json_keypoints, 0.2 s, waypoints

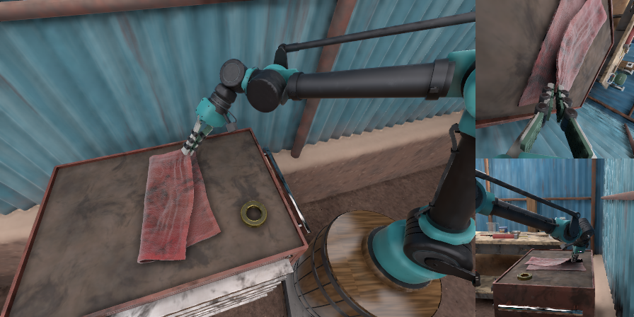R 486 631 71, -36 60 -71, -37 61 71, 5. Camera 62 498 537, 63 -3 -78, -5 -100 0
{"arm": {"points": [530.1, 558.6, 156.0, 491.1, 623.5, 62.0, 481.8, 638.8, 79.9]}}

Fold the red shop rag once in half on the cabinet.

{"arm": {"points": [560.6, 560.8, 157.0, 517.1, 620.7, 61.6, 505.1, 636.0, 80.5]}}
